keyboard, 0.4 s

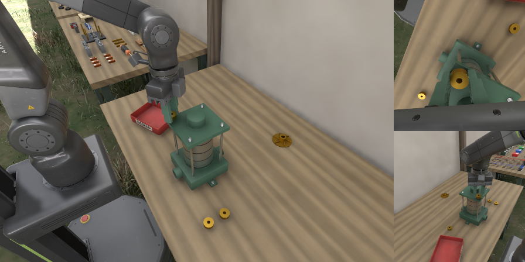R -86 388 469, 0 100 0, 41 0 91, 25. Camera 604, -3 70 72, 100 4 0

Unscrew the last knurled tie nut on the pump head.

> q26 z12
